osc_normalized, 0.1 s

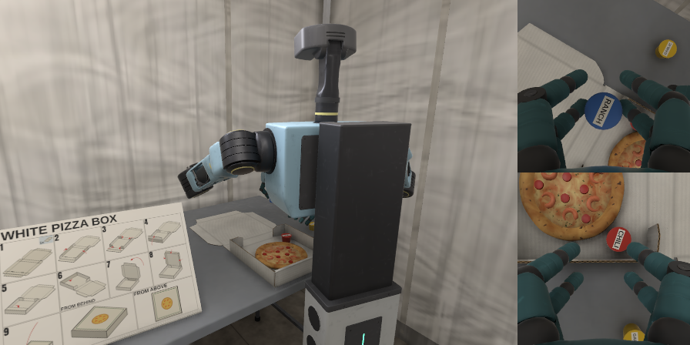R 340 -86 102, -12 45 -88, 97 26 0, 47, tips 19 -32 131, 19 31 131, -19 31 131, -19 -32 131. L 470 -38 170, 33 -33 -88, -71 -70 0, 32, tips 18 24 131, 19 -24 131, -19 -24 131, -19 24 131. Base. Camera -652 453 548, 91 -34 -23, -35 -94 1

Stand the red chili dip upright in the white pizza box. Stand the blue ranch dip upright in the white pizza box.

[0.000, 0.000, 0.000, 0.000, 0.000, 0.000, 0.16, 0.000, 0.000, 0.000, 0.000, 0.000, 0.000, 0.000, 0.000, 0.000, 0.000, 0.000, 0.000, 0.000, 0.000, 0.000, 0.000, 0.000, 0.000, 0.42, 0.000, 0.000, 0.000, 0.000, 0.000, 0.000, 0.000, 0.000, 0.000, 0.000, 0.000, 0.000, -0.004, -0.024, 0.000]
